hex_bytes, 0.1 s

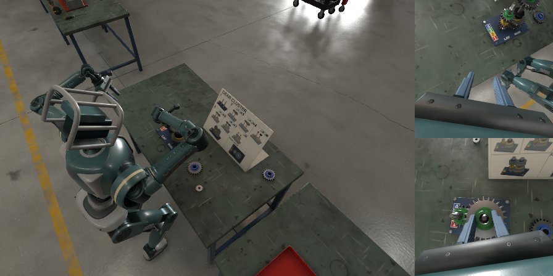R -183 1041 884, 32 86 39, 78 0 -62, 34. L -550 974 1047, 49 87 -5, -8 -1 -100, 43. Base. Camera 1213, -1 80 60, 100 1 0

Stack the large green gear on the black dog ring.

7E47FB82E800800800FFE8008008008008008009C9800800800
